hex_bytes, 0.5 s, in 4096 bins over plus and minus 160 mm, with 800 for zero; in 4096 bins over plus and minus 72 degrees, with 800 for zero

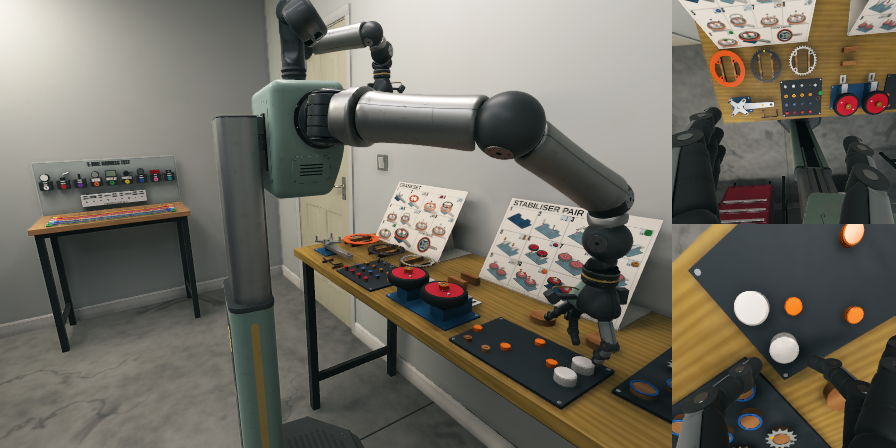R 501 441 658, 1 100 4, 1 -4 100, 48, tips 0 -33 145, 23 103 129, 0 32 146, -23 102 129. L 166 -34 1352, 0 100 0, 36 0 -93, 126, tips 0 76 145, 23 -74 147, 0 -74 147, -23 -74 147. Base. Camera 495, -1 24 97, 100 3 0

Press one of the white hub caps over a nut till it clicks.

80980491C800800800B308008467FF8008008008007AB801800800800800800800800800800000800800800800800800800800800800800800800800800
